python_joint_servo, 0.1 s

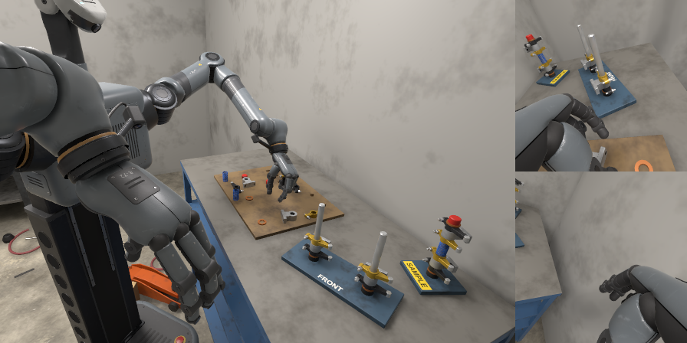R joints 58 88 -32 105 -98 79 -146, 548 -258 332, 0 0 -100, 100 0 0, 96, tips 17 -13 122, 29 106 123, 6 107 125, -18 107 121. L joints 51 111 -72 128 113 -27 6, 461 318 109, -16 -30 -94, -95 31 7, 22, tips 17 -20 124, 26 -73 125, 6 -44 75, -13 -40 66. Torso joints 686. Base. Camera 743 -440 586, -38 81 -44, 90 44 3
right.servo_j([1.017, 1.529, -0.554, 1.836, -1.709, 1.387, -2.557])
right.gripper.move(0.096)
right.move_thumb(0.017, -0.013, 0.122)
right.move_index(0.029, 0.106, 0.123)
right.move_middle(0.006, 0.107, 0.125)
right.move_ring(-0.018, 0.107, 0.121)
left.servo_j([0.896, 1.936, -1.255, 2.235, 1.974, -0.474, 0.098])
left.gripper.move(0.022)
left.move_thumb(0.017, -0.020, 0.124)
left.move_index(0.026, -0.073, 0.125)
left.move_middle(0.006, -0.044, 0.075)
left.move_ring(-0.013, -0.040, 0.066)
torso.move(0.686)
base.move(0.000, 0.000, 0.000)

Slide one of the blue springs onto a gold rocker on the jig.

left.servo_j([0.915, 1.942, -1.254, 2.152, 2.318, -0.658, -0.435])
left.move_index(0.026, -0.074, 0.125)
left.move_middle(0.006, -0.043, 0.075)
